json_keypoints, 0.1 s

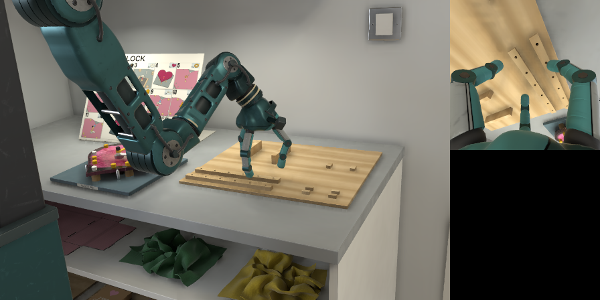R 518 -73 909, 0 0 -100, -57 82 0, 86, tips 0 -51 152, 44 26 152, -44 26 152. Base. Camera -411 -641 1314, 77 55 -32, 56 -82 -7
{"arm": {"points": [518.2, -72.8, 1029.1, 548.7, -116.3, 909.1, 488.1, -29.6, 909.0], "thumb": [0.0, -51.0, 152.4], "index": [44.3, 25.6, 152.3], "middle": [-44.4, 25.6, 152.1]}, "base": [0.0, 0.0, 0.000]}

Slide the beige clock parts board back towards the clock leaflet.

{"arm": {"points": [517.3, -72.8, 1038.0, 547.7, -116.4, 918.1, 487.1, -29.6, 917.9], "index": [44.7, 25.2, 152.2], "middle": [-44.9, 25.5, 152.1]}, "base": [0.1, 0.0, 0.000]}
